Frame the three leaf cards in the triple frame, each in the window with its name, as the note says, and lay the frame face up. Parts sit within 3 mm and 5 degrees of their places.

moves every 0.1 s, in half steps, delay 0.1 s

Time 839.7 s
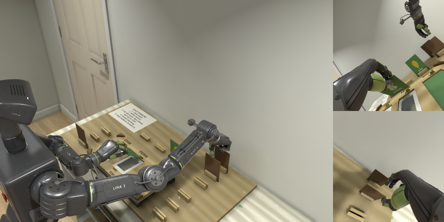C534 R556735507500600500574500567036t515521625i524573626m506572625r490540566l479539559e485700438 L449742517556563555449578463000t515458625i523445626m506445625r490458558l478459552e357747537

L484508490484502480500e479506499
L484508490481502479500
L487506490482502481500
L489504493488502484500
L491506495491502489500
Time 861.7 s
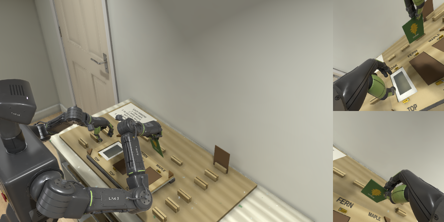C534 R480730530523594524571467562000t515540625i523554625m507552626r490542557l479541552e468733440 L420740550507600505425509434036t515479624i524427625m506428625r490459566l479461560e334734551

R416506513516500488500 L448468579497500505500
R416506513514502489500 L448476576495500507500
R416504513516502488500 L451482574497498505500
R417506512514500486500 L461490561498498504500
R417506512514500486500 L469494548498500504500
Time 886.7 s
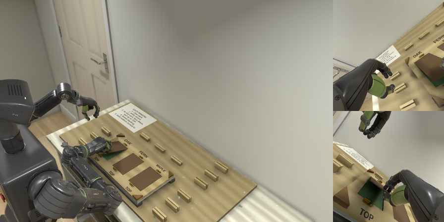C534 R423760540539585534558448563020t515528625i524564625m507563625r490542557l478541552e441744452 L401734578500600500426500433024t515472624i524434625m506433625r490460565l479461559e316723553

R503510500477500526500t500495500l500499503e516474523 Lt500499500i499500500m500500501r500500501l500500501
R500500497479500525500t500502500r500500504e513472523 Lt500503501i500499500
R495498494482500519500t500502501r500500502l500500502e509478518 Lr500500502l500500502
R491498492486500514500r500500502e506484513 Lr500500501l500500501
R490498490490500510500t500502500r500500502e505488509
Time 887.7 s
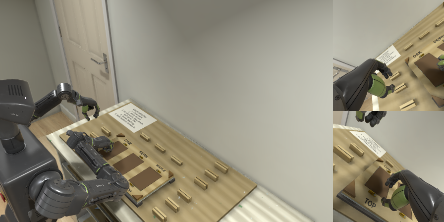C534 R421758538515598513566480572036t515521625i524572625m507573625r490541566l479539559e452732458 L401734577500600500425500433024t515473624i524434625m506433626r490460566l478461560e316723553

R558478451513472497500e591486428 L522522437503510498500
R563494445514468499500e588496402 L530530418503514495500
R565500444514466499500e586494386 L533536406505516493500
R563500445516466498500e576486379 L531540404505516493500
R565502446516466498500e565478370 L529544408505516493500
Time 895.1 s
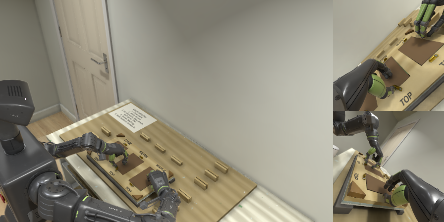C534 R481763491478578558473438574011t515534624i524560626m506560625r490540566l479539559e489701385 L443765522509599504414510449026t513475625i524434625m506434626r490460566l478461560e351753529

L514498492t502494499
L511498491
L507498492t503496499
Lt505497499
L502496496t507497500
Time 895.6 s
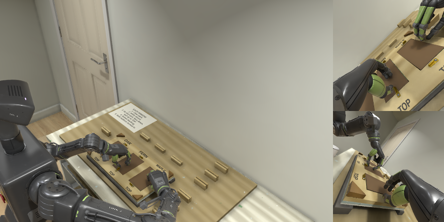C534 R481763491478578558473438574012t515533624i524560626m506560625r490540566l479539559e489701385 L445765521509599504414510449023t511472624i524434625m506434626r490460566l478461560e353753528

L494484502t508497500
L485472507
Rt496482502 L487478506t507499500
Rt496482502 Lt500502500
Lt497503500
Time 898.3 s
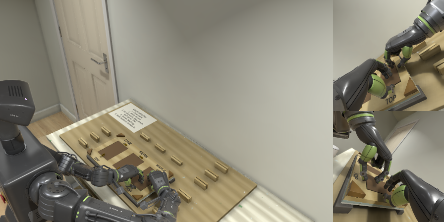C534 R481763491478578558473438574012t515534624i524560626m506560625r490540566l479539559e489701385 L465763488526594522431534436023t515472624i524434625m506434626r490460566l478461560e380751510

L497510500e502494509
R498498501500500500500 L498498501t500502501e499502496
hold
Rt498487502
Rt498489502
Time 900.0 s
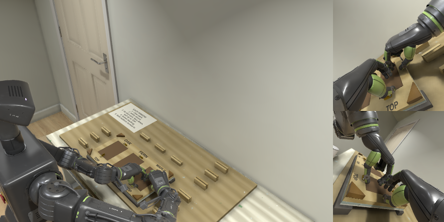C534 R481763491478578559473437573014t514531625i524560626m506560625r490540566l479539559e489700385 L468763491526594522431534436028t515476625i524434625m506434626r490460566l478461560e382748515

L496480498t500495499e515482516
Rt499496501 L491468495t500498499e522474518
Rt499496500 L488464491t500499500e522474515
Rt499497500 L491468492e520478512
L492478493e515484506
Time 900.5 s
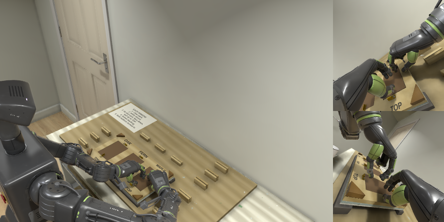C534 R481763491478578558473438574013t515532625i524560626m506560625r490540566l479539559e489700385 L466757490526594522432534436023t515472624i524434625m506434626r490460566l478461560e387742519

hold
L497496500
Rt499497501
Rt500498501
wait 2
R497504500 L496498501498502501500
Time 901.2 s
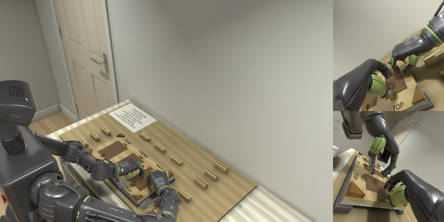C534 R481763491478578558473438574012t515533625i524560626m506560625r490540566l479539559e489700385 L466755489526594522431534436023t515472624i524434625m506434626r490460566l478461560e387741519

L496500501
R496504501 L494500502498502501500
L492502503497504502500
hold
L494500502498504504500
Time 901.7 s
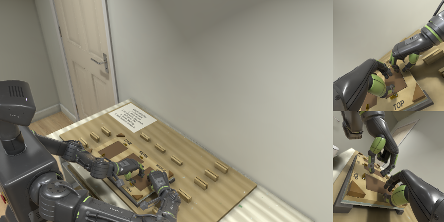C534 R481763491478578558473438574011t515534624i524560626m506560625r490540566l479539559e489701385 L465756490525595520429532437023t515472624i524434625m506434626r490460566l478461560e386741520

L487506506495510509500
L477510510490516513500
L475512510488520514500
L476512511488520517500
L480512510491516515500
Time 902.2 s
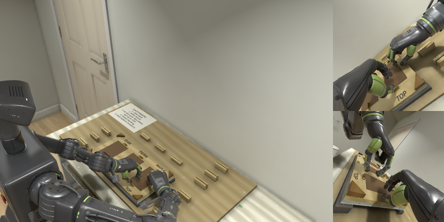C534 R481763491478578558473438574011t515534624i524560626m506560625r490540566l479539559e489701385 L460759491514599509417517446023t515472624i524434625m506434626r490460566l478461560e381742526

Rt500495500 L485510507493512511500
L492518503
L499526506498502501500
R497502500 L509520511
L515506516e503490508
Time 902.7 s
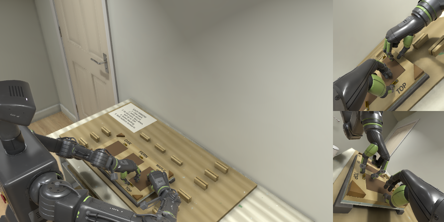C534 R481764491478578559473438573011t515534623i524560626m506560625r490540566l479539559e489701385 L459765493510599505414511451024t515473624i524434625m506434626r490460566l478461560e377743528

Rt500495502 L516498518
L515498516
L516498513
L517498509t500494499
L518500504t500492499
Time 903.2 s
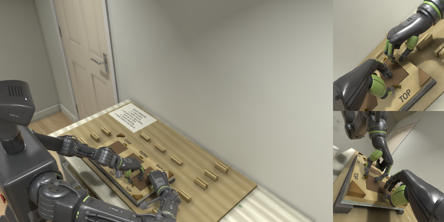C534 R481763491478578559473438573011t515534624i524560626m506560625r490540566l479539559e489701385 L464764496509599505414510451029t514478625i524434625m506434626r490460566l478461560e379741529

L517498499
L518498496t502491498
L517498492t503492498
L511496491t503493498
L505496491t505494499
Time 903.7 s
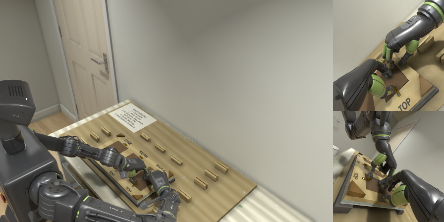C534 R481763491478578558473438573011t515534624i524560626m506560625r490540566l479539559e489701385 L468765495509599505414510451025t510473624i524434625m506434626r490460566l478461560e382740527

Lt507493499
L502494496t509493499
L494482502
Rt499494501 L490470510t511493499
L506472523t509495500
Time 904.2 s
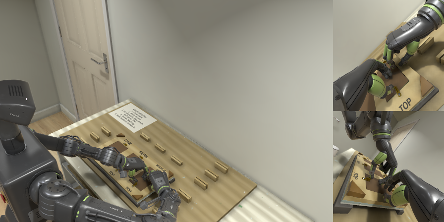C534 R481764491478578559473438573011t516534624i524560626m506560625r490540566l479539559e489701385 L467762496510599505414511451019t517468623i524434625m506434626r490460566l478461560e382740528

L528486539t501501501
L551492552t496505501e521474511
L567492559e531466506
Rt499494502 L577494556t497504500e538466496
L582496545e544466485
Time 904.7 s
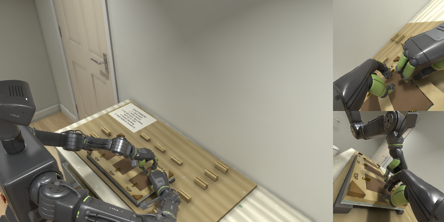C534 R481763491478578559473438573011t515534624i524560626m506560625r490540566l479539559e489701385 L482760510509599505414510451023t516472624i524434625m506434626r490460566l478461560e388732530

L573498531t499501500e546462484
L560498524e539454492
Rt499493501 L544498517e532456498
L529500511499498498500e523464500
Rt498492501 L511514504e512476503
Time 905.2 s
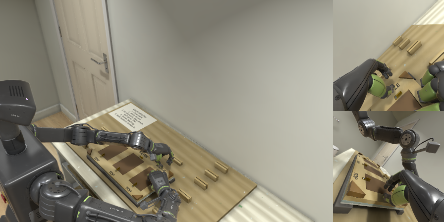C534 R481763491478578559473438573011t515534624i524560626m506560625r490540566l479539559e489701385 L498761516509599505414510450024t515473624i524434625m506434626r490460566l478461560e398721528

L499524498e504486505
L487518490e496490511
L479504483e494490515
L476500483e493494513
L480500488
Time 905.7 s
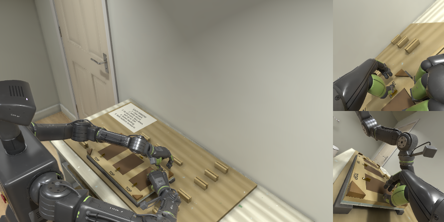C534 R481763491478578559473437573012t515534624i524560626m506560625r490540566l479539559e489701385 L495764513510599505414511450022t515470624i524434625m506434626r490460566l478461560e397718531

L481498492
L479500493t500504501
L479500496
L477500500t499507502
L479498506t498508502
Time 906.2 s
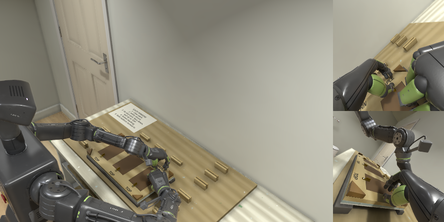C534 R481763491478578559473437573011t515534624i524560626m506560625r490540566l479539559e489701385 L491764512510599505414511450020t517468623i524434625m506434626r490460566l478461560e394720534

L482498509t497509502
L486498511
Rt499492501 L489500511t496507501
Lt493507501
L492500506t491507500
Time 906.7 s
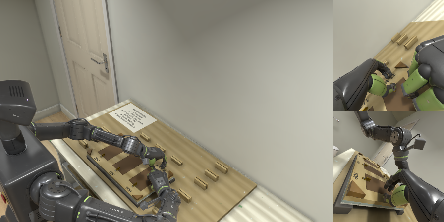C534 R481764491478578559473437573011t515534624i524560626m506560625r490540566l479539559e489701385 L489764513510599504414511450022t520471624i524434625m506434626r490460566l478461560e393720535

Lt490508500
Lt489508500
L495496507t488509500
L502484499t487509500
Rt499492502 L508474497t486509500
L501478507t488506500
Rt499492502 L490490523t498499500
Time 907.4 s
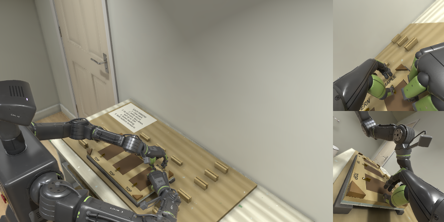C534 R481763491478578559473437573012t515533624i524560626m506560625r490540566l479539559e489701385 L490761513509599505414510450031t507479624i524434625m506434626r490460566l478461560e394719535

Rt499493502 L478496543t506494500
L469498558t508494500
L463498573t506495500e453494544
L460498575e451492544
L463498573e454492539
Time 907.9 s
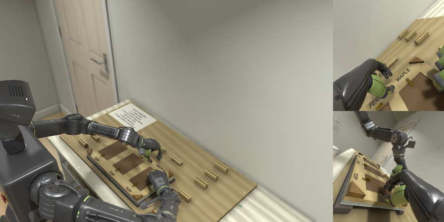C534 R481763491478578559473437573012t515533625i524560626m506560625r490540566l479539559e489700385 L482761530509599505414511450024t514473624i524434625m506434626r490460566l478461560e383718545

L467498562499500498500
L472498552
L478502540
L486514521
L491524502
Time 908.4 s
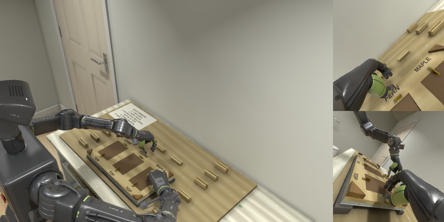C534 R481763491478578559473437573012t515533625i524560626m506560625r490540566l479539559e489701385 L476763542510599504414511450024t514473624i524434625m506434626r490460566l478461560e374718551

L487518490
Rt499492501 L481506482
L478500482
L480500488
L480500490
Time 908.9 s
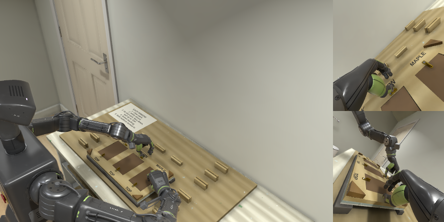C534 R481763491478578559473437573012t515534624i524560626m506560625r490540566l479539559e489701385 L472765539510599504414511450020t515469624i524434625m506434626r490460566l478461560e372721551

L479500493t500505501
L479500496t500507501
L478500502t500508501
L478500507t499509501
L480500510t498509501
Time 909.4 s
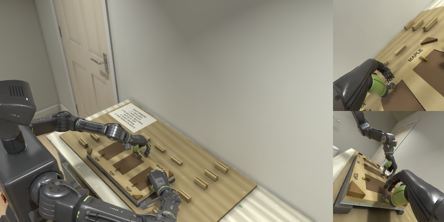C534 R481763491478578559473437573012t515534624i524560626m506560625r490540566l479539559e489701385 L467765538510599504414511450021t518470624i524434625m506434626r490460566l478461560e368721552

L485500510t496509501
L489500511t493508501e495492507
Lt492509502
L493500508t490509502
L498488501t489509502
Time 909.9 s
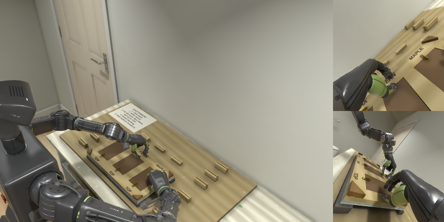C534 R481763491478578559474437573011t515534624i524560626m506560625r490540566l479539559e489701385 L466765539511599504414511450023t522472624i524434625m506434626r490460566l478461560e366720553

L504476499t488509501
L496480518t487506500
L479492547
L463496570t500496499
L456498583t506494499
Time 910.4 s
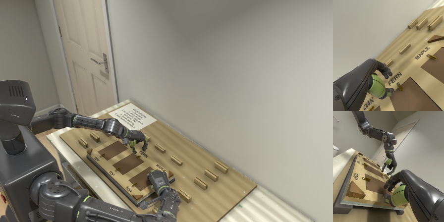C534 R481763491478578559473437573012t515533624i524560626m506560625r490540566l479539559e489701385 L463762547510599504414510450031t508479625i524434625m506434626r490460566l478461560e362718556

L454498584500498500500t507494499e446480522
L459498578e452482517
Rt499493501 L467496564e461486513
L472502548t500499500e471490508
L484514525t500499500
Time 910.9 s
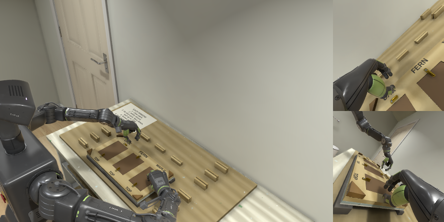C534 R481763491478578559473438573012t515533624i524560626m506560625r490540566l479539559e489701385 L453762567510599504415510449025t515474624i524434625m506434626r490460566l478461560e350714560

L491526505
L487520487
L481506482
Rt499494502 L480504480
L482502484t500503501
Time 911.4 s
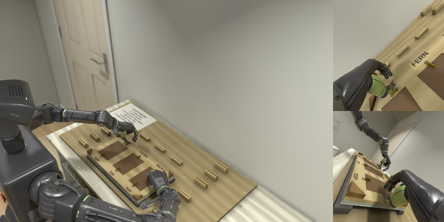C534 R481763491478578559473437573012t515533624i524560626m506560625r490540566l479539559e489701385 L450766565510599504415511449020t515469623i524434625m506434626r490460566l478461560e346716560

L480502488t500505501
L478502492t501506502
L479502496t500508502
Rt499493501 L478502502
L478504505t498509501
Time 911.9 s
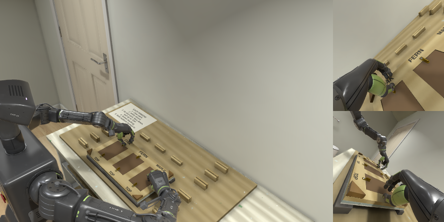C534 R481763491478578559473437573011t515534624i524560626m506560625r490540566l479539559e489701385 L445766563510599504415511449021t517470624i524434625m506434626r490460566l478461560e342715560

L481504508t497509501
L483502511t495509501
L486502511t492509501
L487502510t491510501
Rt499492501 L491500507
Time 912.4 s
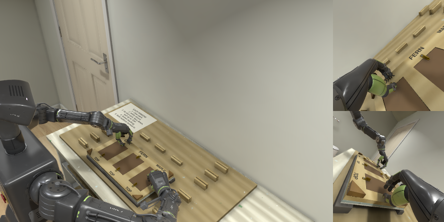C534 R481764491478578559473437573011t515534624i524560626m506560625r490540566l479539559e489701385 L444766564510599503415511449022t523471624i524434625m506434626r490460566l478461560e340715561

L498488501t489511501
L506476495t488510501
Rt499492502 L505480493t487506500
L500490497t490502500
Lt492499499
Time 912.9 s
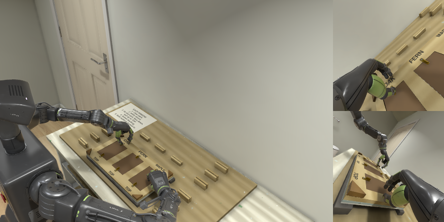C534 R481763491478578559473437573011t515534624i524560626m506560625r490540566l479539559e489701385 L445763563510599504415510449031t513480625i524434625m506434626r490460566l478461560e341714561

Lt494498499
R499500498t499485502i500506500m500507500 Lt495503499i500493500m500493500
R502488499t499471500i500516500m500518500 L495498504500504497500t500515499i500482500m500482499
R508472501t500461498i500522500m500520500 L492496506502510493500t505513500m500483500
R534464514t500463496i500518500m500518500 L486496508501518489500t507512500
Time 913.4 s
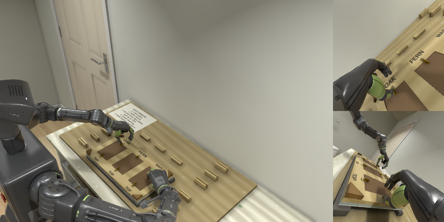C534 R482760491478578558473438573044t515516625i524574626m506575625r490540566l479539559e489699385 L444762564512599504413512452054t509488624i524420625m506420625r490460566l478461560e339714561

R561464529t500472496 L481494512500524484500t506504500i500496500m500496500
R575468540t500501500 L481492518501528482500t503500500
R575482543t500514502 L479492519501530482500
R559504540t500517502 L478492517501530482500
R538524529t500511501 L480492516501528482500t500499500
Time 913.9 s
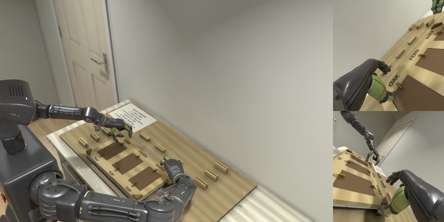C534 R500756501478578558473438574065t515504624i524584626m506584625r490540566l479539559e492697398 L440761569528596499407527476061t515491624i524416625m506416625r490460566l478461560e327710561

R520524515 L481490515501526482500
R509516508 L483490514500524484500
R504510505 L484492515502522486500
R501504502 L484492515502522486500
L484492515502526483500e494554482
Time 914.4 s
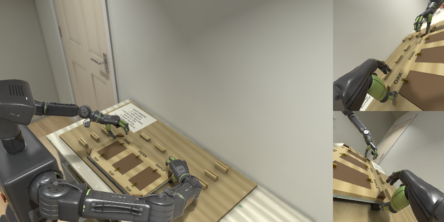C534 R503761504478578558473438574060t515509625i524584626m506584625r490540566l479539559e491701404 L436759573541591492409540497060t515491624i524416625m506416625r490460566l478461560e321708561

L484492515501530482500
L481494518502530480500
L481490518502530480500
L481492518504530482500
L485496520504528482500
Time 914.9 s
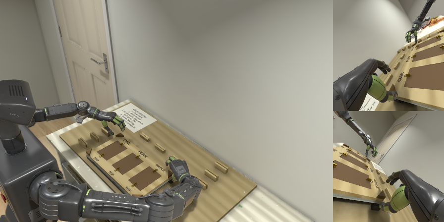C534 R503761504478578558473438574060t515509625i524584626m506584625r490540566l479539559e491701404 L431758578552583480420556522060t515491624i524416625m506416625r490460566l478461560e324720557

L489502519502526483500
L500518520501518489500
L512534519501510494500
L514532512
L511518507
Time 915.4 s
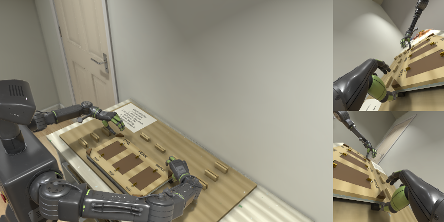C534 R503761504478578558473438574060t515509625i524584626m506584625r490540566l479539559e491701404 L432764583557578472430563533060t515491624i524416625m506416625r490460566l478461560e337725556

L504508502
hold
hold
hold
hold
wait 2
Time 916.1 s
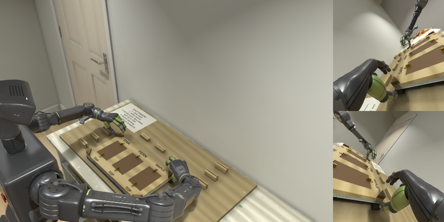C534 R503761504478578558473438574060t515509625i524584626m506584625r490540566l479539559e491701404 L433765583556578473429563533060t515491624i524416625m506416625r490460566l478461560e339726556

R500498497
hold
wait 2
R491508505 L502498483
R484516512500498500500 L506498469503502500500
R481512515 L511500469
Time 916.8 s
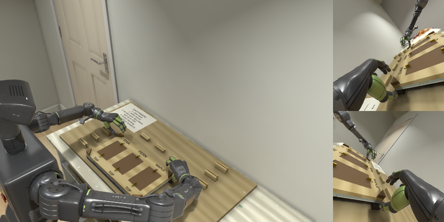C534 R502762505478578558473438574060t515509625i524584626m506584625r490540566l479539559e491702405 L434765581556578473429562533060t515491624i524416625m506416625r490460566l478461560e337726555

R481504518 L514502476
R482500516 L514500479e504500499
R484498515 L517498479500500500500e506498501
R486496511 L514498482t503495501
R486494508t502506500 L510496484t505491501
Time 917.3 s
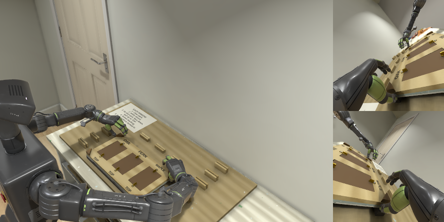C534 R499763509479579558473438574066t512503624i524584626m506584625r490540566l479539559e491703407 L436765577555579475429561534068t511498624i524416625m506416625r490460566l478461560e336726555

R489482506t504509501 L509484483t506489501
R488466501t505512501 L505468483t507486501
R482436494t506514501 L495438478t508483501
R473414485t507517501e506446465 L488414471t509481501
R464404477t508519500e503440459 L479404463t510479500
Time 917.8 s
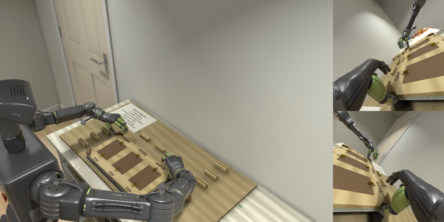C534 R498754508479579557472439574070t511500624i524584626m506584625r490540566l479539559e492694401 L436756575555580475428561535070t510500624i524416625m506416625r490460566l478461560e330722557

R459404474t509521500 L471406457t510478500
R451410467t509522500 L466412450496502498500t511476500
R445416462t510523499 L461418444t512476499
R438424457t511524499 L453428438t512475499e436456497
R430432450t511525499 L448436431t513473499
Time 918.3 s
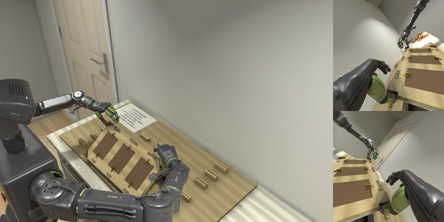C534 R488732499480579557472439574067t511503624i524584626m506584625r490540566l479539559e490681384 L425733566555580476428560535067t511498624i524416625m506416625r490460566l478461560e312709557

R425442447t512525499 L445444427t513473498
R424450445t513526498 L445454424494502499500t514472498
R429462449t513527498 L450466427t515471498
R434470455504498505500t514528498 L458472437t515470497
R444472465t514529498e477514455 L468472446t514468497
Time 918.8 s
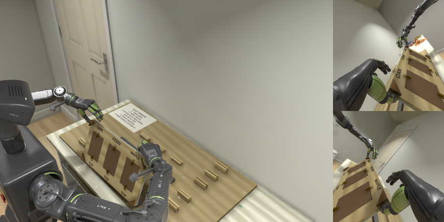C534 R472719484480579558472439574066t512503624i524584626m506584625r490540566l479539559e482677366 L409721552555580476428560535067t514498624i524416625m506416625r490460566l478461560e293693551

R455470475t515531497e481514466 L478470453t513466496
R466470486t515532497e488510479 L487472464t512465496
R472476494t515534496 L497476474t512463495
R479484499t515535496 L502484480
Rt515536496 Lt512463495
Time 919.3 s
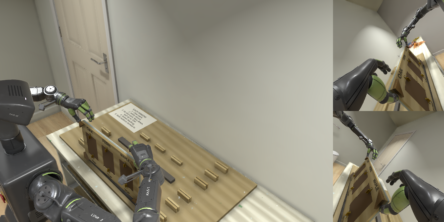C534 R466714478480579558472439574067t513502624i524584626m506584625r490540566l479539559e478679360 L403715546555580476428560535067t515498624i524416625m506416625r490460566l478461560e289683547

Rt515536495
Rt515537495
Lt511463494
Rt515537494
hold
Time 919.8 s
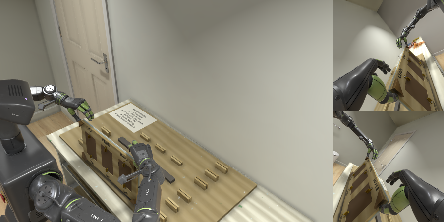C534 R466713478480579558472439574066t514503624i524584626m506584625r490540566l479539559e478679360 L402715546554580476428560535066t515496624i524416625m506416625r490460566l478461560e289683547

Rt515537494
R485494510 L512494486
R490494513 L518494491t512465495
R499494521t515535494 L527496499
R509494531 L536496507
